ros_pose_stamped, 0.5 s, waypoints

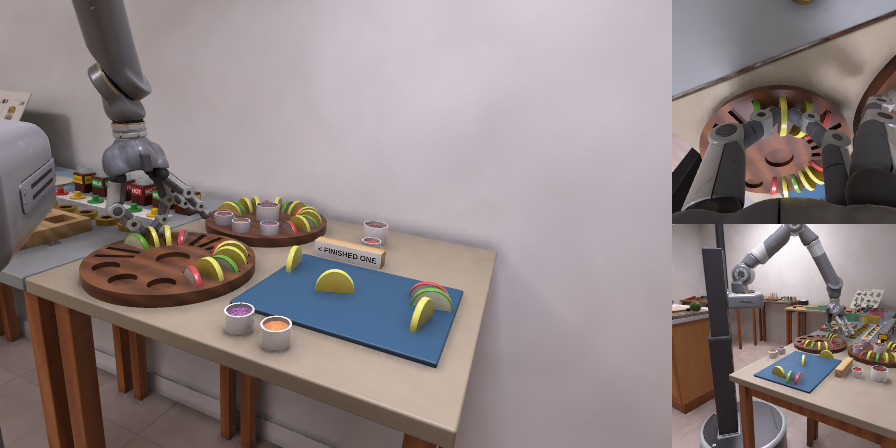R 568 -170 54, 1 -10 -100, 37 -92 9, 6, tips 0 -16 176, 30 113 167, 0 13 178, -30 114 165. Base. Camera -326 -196 333, 88 -38 -29, -38 -92 7
pose: {position: {x: 0.5678, y: -0.1698, z: 0.0536}, orientation: {x: 0.981, y: 0.189, z: -0.004, w: 0.048}}
gripper: {position: 0.0057}
thumb: {thumb_x: 0.0000, thumb_y: -0.0156, thumb_z: 0.1764}
index: {index_x: 0.0303, index_y: 0.1127, index_z: 0.1669}
middle: {middle_x: 0.0000, middle_y: 0.0134, middle_z: 0.1783}
ring: {ring_x: -0.0303, ring_y: 0.1138, ring_z: 0.1653}
base: {forward: 0.0000, left: 0.0000, turn_left: 0.000}

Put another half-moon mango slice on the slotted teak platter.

pose: {position: {x: 0.5673, y: -0.1698, z: 0.0537}, orientation: {x: 0.981, y: 0.189, z: -0.003, w: 0.048}}
gripper: {position: 0.0145}
thumb: {thumb_x: 0.0000, thumb_y: -0.0199, thumb_z: 0.1766}
index: {index_x: 0.0303, index_y: 0.1137, index_z: 0.1670}
middle: {middle_x: 0.0000, middle_y: 0.0180, middle_z: 0.1787}
ring: {ring_x: -0.0303, ring_y: 0.1128, ring_z: 0.1653}
